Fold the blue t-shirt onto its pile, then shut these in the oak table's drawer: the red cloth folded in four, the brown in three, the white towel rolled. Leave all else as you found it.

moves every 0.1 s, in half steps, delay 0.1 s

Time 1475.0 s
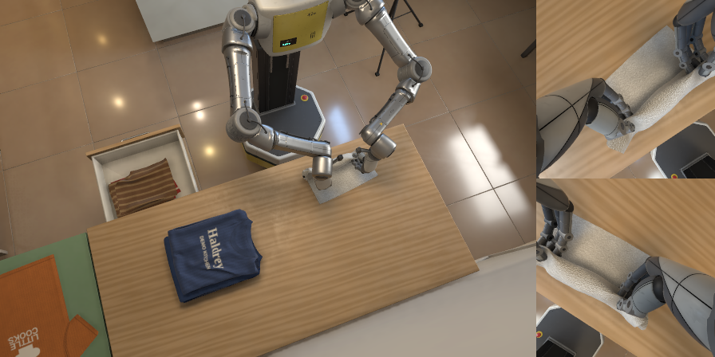C570 R558901398486574566532567433005t517539635i525558634m506561635r489556632e480806408 L598901413470573561484433573005t516463635i524441635m507440635r489444632e649836482

R503500490510500503500t503524491 L503500494510500503500t503475491
R504502482511500505500t503524491r500499500e542516505 L504502486512500503500t503475491m499507497
R506502481513500506500t503524491i498490496m500493497e545518507 L504502486514500504500t503475490i498511496
R506500481514500504500t503525491r500498500e547526508 L505502489513500506500t503475490r500502499
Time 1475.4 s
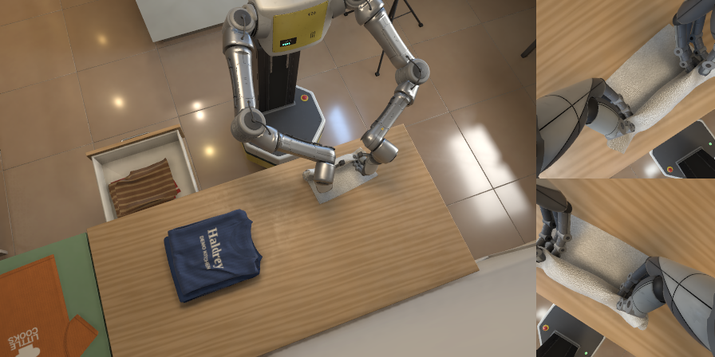C570 R559901395484568571530572438004t516539635i525558635m506561635r489556632e484808409 L599901411468568566486428568005t516463635i524441635m507440635r489444632e646836479

R506502483514498504500t503525491e551528512 L503500488513500506500t503475490
R506502485511498505500t503525491 L503502488514500504500t503475491
R506504487507500505500t503525490m500492497 L501504490510502503500t503475491
R504508486506500503500t503525490 L503506492506500501500t503474491
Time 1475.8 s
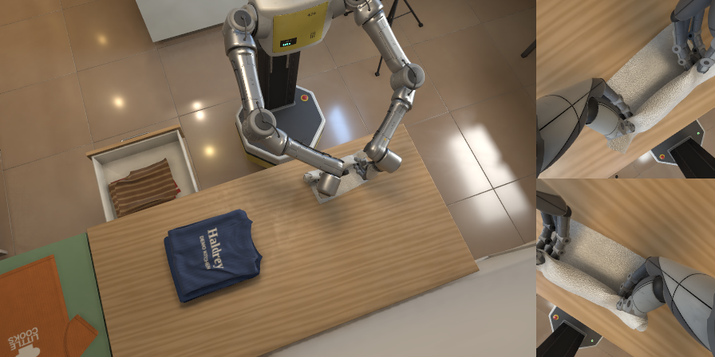C570 R561902391482560578528579446004t516538635i525558635m507561635r488555632e495813411 L600902408465559573489420559005t516463635i524442635m506441635r489445631e639835472

R504508486506500501500t503525490 L503508492504500500500t503474491
R504508486506500503500t503525490 L503508492504500500500t503474491
R504508486504500502500t503525490 L501508492506500501500t503474490m500508497r500502500
R503506490504500502500t503525490 L503508494t503474490
